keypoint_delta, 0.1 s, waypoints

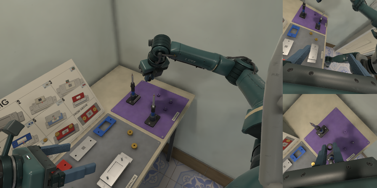R 34 494 631, -16 93 34, 90 -1 44, 18. L -160 411 212, 66 55 51, 73 -31 -60, 110. Base. Camera 693, 0 69 73, 100 0 0

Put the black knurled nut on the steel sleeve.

R517492429516500505482501490 B500500500
